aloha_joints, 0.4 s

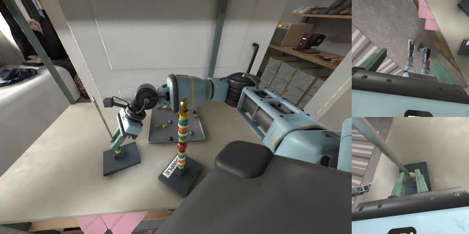R joints 112 47 -87 106 -80 49 -21, 537 -91 105, 18 66 -73, 96 -27 0, 23. L joints 154 48 -85 128 129 -99 84, 318 181 287, 0 0 -100, 0 -100 0, 110. Torso joints 394. Base. Head -43 40. Camera 181 -58 466, 56 -52 -65, -68 -73 0
[2.681, 0.831, -1.489, 2.232, 2.244, -1.722, 1.472, 1.00, 1.955, 0.818, -1.521, 1.845, -1.396, 0.850, -0.370, 0.21, 0.394, 0.000, 0.000, 0.000, -0.747, 0.704]

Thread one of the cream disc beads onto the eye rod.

[2.681, 0.831, -1.489, 2.232, 2.244, -1.722, 1.472, 1.00, 1.939, 0.818, -1.526, 1.843, -1.407, 0.837, -0.376, 0.36, 0.394, 0.000, 0.000, 0.000, -0.744, 0.704]
